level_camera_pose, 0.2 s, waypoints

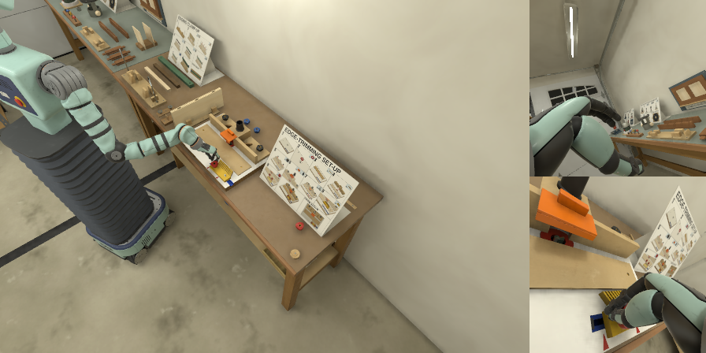R -261 1115 958, 0 100 1, 99 0 -14, 0, tips 10 40 103, 20 40 105, 8 55 107. L -1364 931 1530, 23 61 76, 27 71 -65, 60, tips 12 -3 104, 18 -76 105, 4 -76 105. Base. Camera 1182, 0 80 61, 100 0 0
R435779489500600501599500486000t500500500i500500500m500500500 L159733633523561576527571435060t500500500i500500500m500500500 B500500500

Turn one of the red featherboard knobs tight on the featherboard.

Rt503497502i500501501m498490498 L159733632523561576527571435061m500499500
